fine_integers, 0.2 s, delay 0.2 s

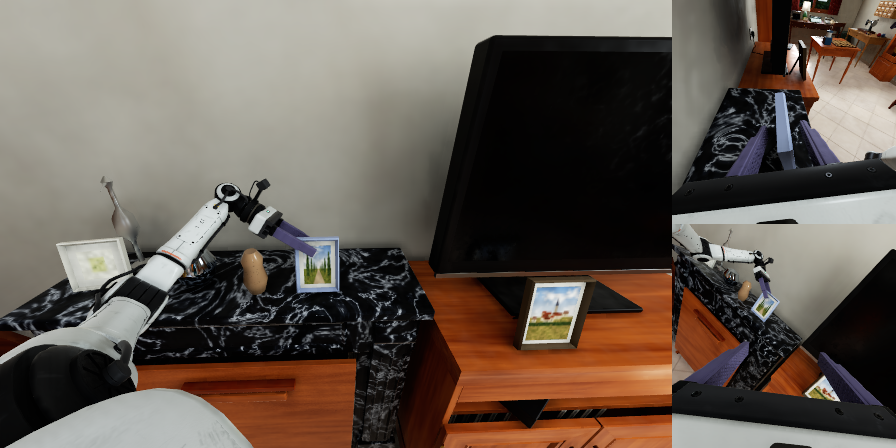R 390 -96 233, 43 86 -29, 86 -28 43, 128. L 485 483 137, 52 -67 -54, -68 -70 21, 60. Camera 137 63 469, 66 62 -43, 68 -73 0
38981,-9625,23296,-15907,-16021,-15914,12800,48542,48323,13704,22434,-7721,10870,5962

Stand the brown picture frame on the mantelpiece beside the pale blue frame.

38981,-9622,23297,-15907,-16021,-15914,12800,48745,47986,19395,22780,-8728,11867,7362
